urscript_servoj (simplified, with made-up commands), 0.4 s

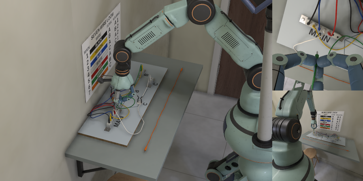R joints -18 32 92 -3 48 113, 504 165 136, 2 1 -100, -7 -100 -1, 2, tips 0 -11 133, 7 4 131, -7 6 134. Torso joints 274. Base. Camera -15 1445 1254, 26 -75 -61, -94 -35 2
servoj([-0.3070, 0.5502, 1.6078, -0.0508, 0.8337, 1.9766])
rq_move(251)
set_thumb([0.000, -0.011, 0.133])
set_index([0.007, 0.004, 0.131])
set_middle([-0.007, 0.006, 0.134])
set_torso([0.274])
set_base([0.000, 0.000, 0.0000])

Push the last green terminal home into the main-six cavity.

servoj([-0.2524, 0.5643, 1.6062, -0.0678, 0.8089, 2.5503])
rq_move(255)
set_thumb([0.000, -0.005, 0.129])
set_index([0.002, 0.002, 0.128])
set_middle([0.001, -0.001, 0.127])
set_base([0.000, 0.000, 0.0001])
